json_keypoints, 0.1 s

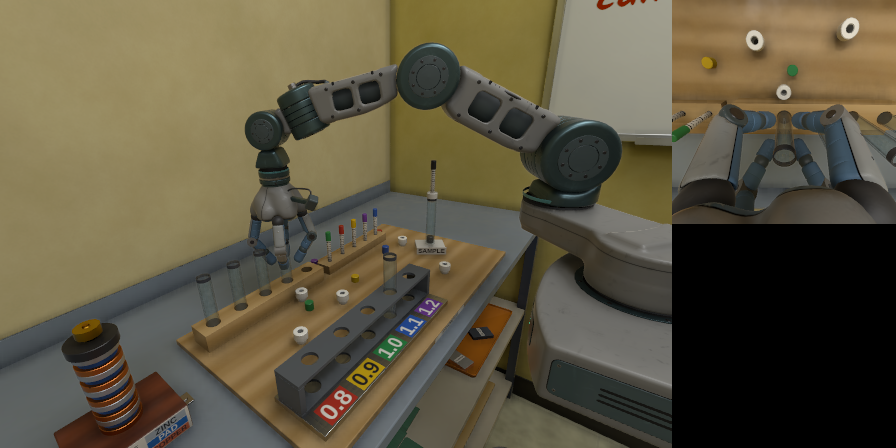R 632 146 106, 0 0 -100, 72 69 0, 36, tips 0 -28 157, 27 0 157, 0 27 157, -27 0 157. Base. Camera 131 575 424, 59 -72 -36, -78 -62 -6
{"arm": {"points": [632.7, 145.9, 225.9, 612.1, 127.1, 105.9, 652.4, 165.5, 105.9], "thumb": [0.0, -28.0, 157.1], "index": [27.2, 0.0, 156.7], "middle": [0.0, 26.7, 156.9], "ring": [-27.5, 0.0, 156.5]}, "base": [0.0, 0.0, 0.000]}

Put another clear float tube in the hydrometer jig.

{"arm": {"points": [632.6, 145.8, 224.8, 611.8, 126.8, 104.7, 652.8, 165.9, 104.8], "thumb": [0.0, -28.4, 157.6], "index": [28.4, 0.0, 157.2], "middle": [0.0, 27.7, 156.9], "ring": [-28.8, 0.0, 157.1]}, "base": [-0.1, 0.0, 0.000]}
